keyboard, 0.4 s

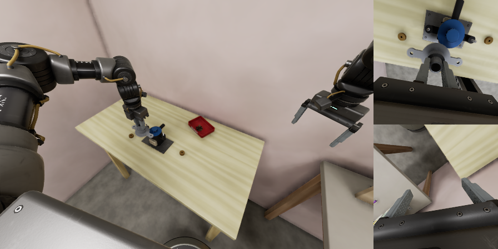R 422 346 318, 0 100 0, -54 0 84, 110. L -231 504 496, 0 100 -1, 85 -1 -53, 26. Base. Camera 677, 0 71 71, 100 0 0

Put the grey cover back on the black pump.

L> d43 f4 w27 x10
